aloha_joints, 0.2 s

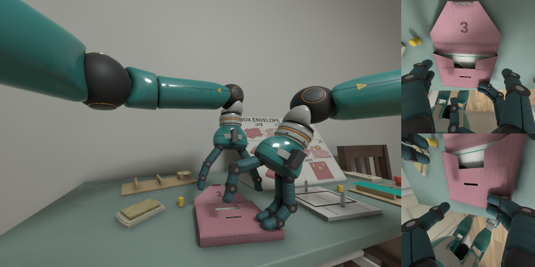R joints 97 61 -71 106 -71 60 -45, 459 -31 52, -14 54 -83, 22 -80 -56, 67, tips 0 -42 142, 12 41 143, -12 41 143. L joints 110 27 -69 61 -86 100 -18, 545 -4 65, -21 2 -98, 23 -97 -7, 126, tips 0 74 146, 12 -73 146, -12 -73 147. Torso joints 393. Base. Head 9 0. Camera 185 14 192, 99 15 0, 15 -99 0
[1.926, 0.472, -1.196, 1.060, -1.493, 1.751, -0.318, 1.00, 0.000, 0.074, 0.146, 0.012, -0.073, 0.146, -0.012, -0.073, 0.147, 1.685, 1.065, -1.235, 1.858, -1.244, 1.040, -0.788, 0.53, 0.000, -0.042, 0.142, 0.012, 0.041, 0.143, -0.012, 0.041, 0.143, 0.393, 0.000, 0.000, 0.000, 0.155, 0.001]

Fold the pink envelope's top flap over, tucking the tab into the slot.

[1.917, 0.499, -1.184, 1.087, -1.500, 1.722, -0.325, 0.85, 0.000, 0.063, 0.146, 0.012, -0.061, 0.147, -0.012, -0.061, 0.147, 1.672, 1.065, -1.237, 1.856, -1.248, 1.029, -0.800, 0.59, 0.000, -0.043, 0.142, 0.012, 0.041, 0.143, -0.012, 0.058, 0.144, 0.393, 0.000, 0.000, 0.000, 0.153, 0.002]
